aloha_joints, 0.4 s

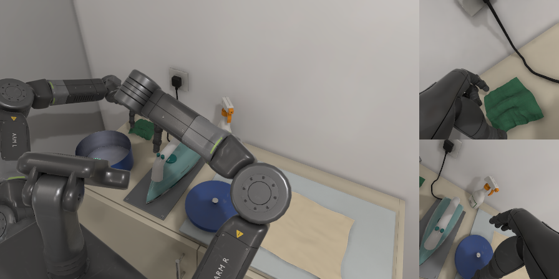R joints 142 5 -83 88 -86 97 -96, 429 82 298, 0 0 -100, 100 0 0, 96, tips 15 -12 123, 21 106 124, 4 106 125, -13 107 122, -28 104 102. L joints -38 130 30 81 97 -39 39, 627 437 59, 0 0 -100, -98 -22 0, 54, tips 15 2 124, 15 -91 126, 6 -44 74, -10 -40 66, -21 -39 59. Torso joints 173. Camera -12 -327 836, 62 41 -68, 58 -81 4
[-0.660, 2.264, 0.519, 1.417, 1.696, -0.688, 0.673, 0.56, 0.015, 0.002, 0.124, 0.015, -0.091, 0.126, 0.006, -0.044, 0.074, -0.010, -0.040, 0.066, -0.021, -0.039, 0.059, 2.474, 0.086, -1.453, 1.537, -1.495, 1.698, -1.679, 1.00, 0.015, -0.012, 0.123, 0.021, 0.106, 0.124, 0.004, 0.106, 0.125, -0.013, 0.107, 0.122, -0.028, 0.104, 0.102, 0.173]

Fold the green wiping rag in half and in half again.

[-0.707, 2.295, 0.522, 1.403, 1.673, -0.640, 0.712, 0.32, 0.015, -0.017, 0.125, 0.015, -0.076, 0.125, 0.006, -0.043, 0.075, -0.010, -0.040, 0.066, -0.021, -0.039, 0.060, 2.475, 0.086, -1.453, 1.537, -1.495, 1.699, -1.679, 1.00, 0.015, -0.012, 0.123, 0.021, 0.106, 0.124, 0.004, 0.106, 0.125, -0.013, 0.107, 0.122, -0.028, 0.104, 0.102, 0.173]
